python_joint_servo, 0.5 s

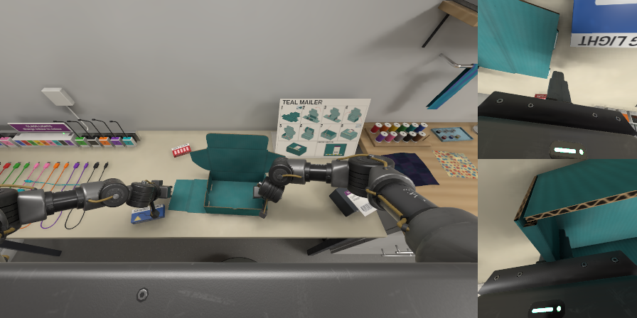R joints 53 18 -97 91 -62 -52 155, 455 -113 22, 31 -1 -95, 5 100 0, 9. L joints 44 53 -93 102 -17 -46 102, 476 329 37, 50 -3 -86, 5 100 0, 0. Torso joints 941. Base. Head 0 55. Camera 121 1 786, 57 0 -82, 0 -100 0
right.servo_j([0.930, 0.318, -1.685, 1.587, -1.076, -0.904, 2.708])
right.gripper.move(0.009)
left.servo_j([0.766, 0.925, -1.618, 1.780, -0.294, -0.802, 1.777])
left.gripper.move(0.000)
torso.move(0.941)
base.move(0.000, 0.000, 0.000)
head.move(0.001, 0.961)

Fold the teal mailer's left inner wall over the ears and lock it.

right.servo_j([0.926, 0.321, -1.701, 1.587, -1.039, -0.930, 2.686])
right.gripper.move(0.008)
left.servo_j([0.738, 0.895, -1.626, 1.737, -0.244, -0.794, 1.744])
